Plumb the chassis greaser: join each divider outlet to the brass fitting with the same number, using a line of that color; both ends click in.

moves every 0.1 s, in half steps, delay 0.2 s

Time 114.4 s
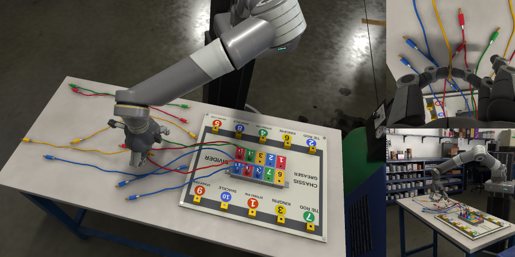C557 R461707368491599511534493594004t500484658i530598675m500512661r470599674e554600390

R558440500516482539500t500516490i500499501m500475483r500498501
R558452500514484537500
R562458498514484539500i500497501m500474481r500497501
R568468495512482541500
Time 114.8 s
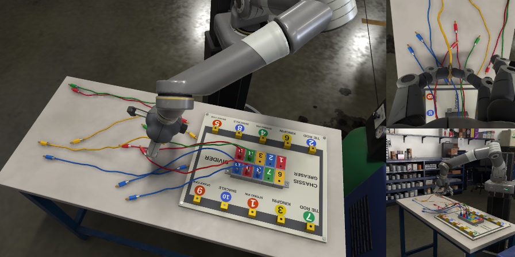C557 R473692368462591517522491597004t500484658i530598675m500512661r470598675e584599398

R573476491512482541500
R579482490510482541500
R587490487509480545500
R597498484509478549500i500499501r500499501
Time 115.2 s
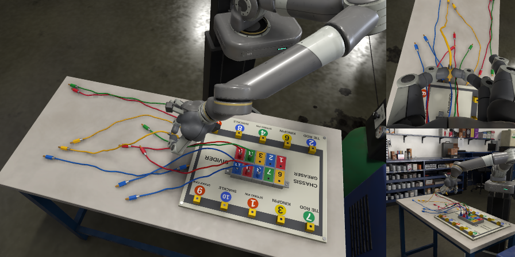C557 R486686367438576517513489598004t500484658i530595676m500512661r470596676e614614410

R605500481507476550500
R611502481505476548500
R615500480504478544500
R620500478502482536500
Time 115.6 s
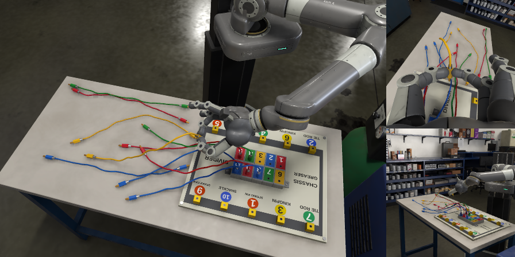C557 R508684363413548507500486599004t500484658i530595676m500512661r470595676e637645434

R618504478500488522500e518562575
R611510485501494510500e511524549
R596520494e508512535
R577536506e505512530
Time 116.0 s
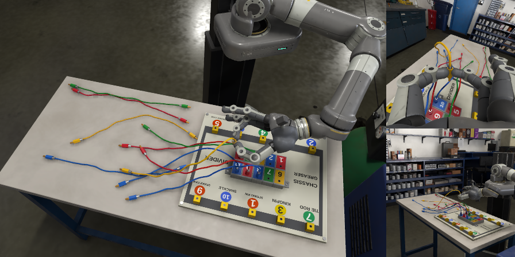C557 R534684358404527495491485598004t500484658i530594677m500512661r470595676e643661452

R556552514
R534564519
R518566516e499514512
R509566511e500500500
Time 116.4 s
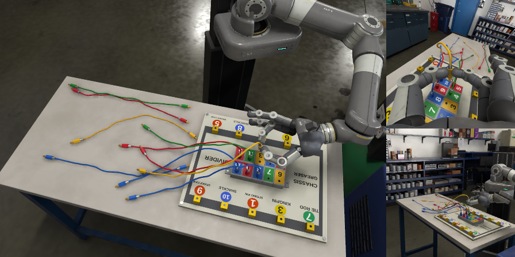C557 R550693360404526495490484598004t500484658i530594677m500512661r470595676e643666459

R505560506e499498494
R500552502e499496488
R498540500500500500500e499494486
R500526500
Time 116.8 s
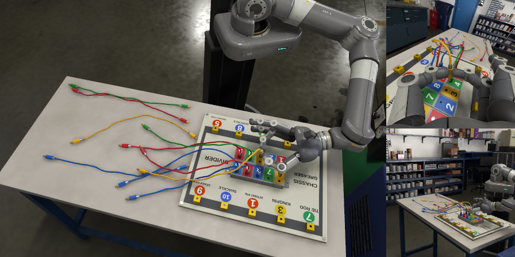C557 R552707362404526495491484598004t500484658i530594677m500512661r470595676e643667458

R500514500
R500506500
hold
hold
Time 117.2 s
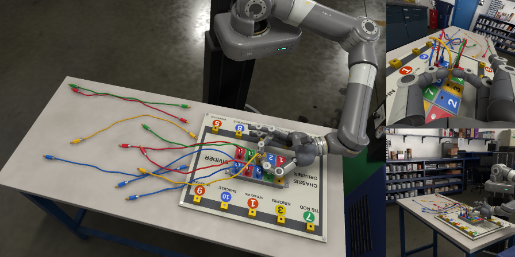C557 R552712362403526495491484598004t500484658i530594677m500512661r470595676e643667457

hold
hold
R502506500
R504512500
R502514500e499498494
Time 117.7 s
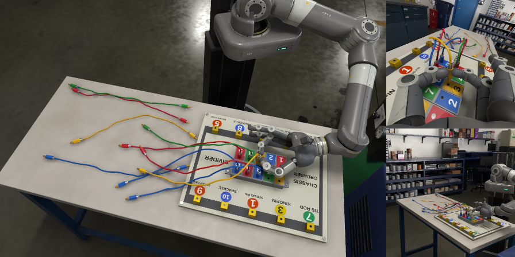C557 R552713362404526495491484598004t500484658i530594677m500512661r470595676e643667457

R500514500e501490494
R500512500
R502510502
R504506504
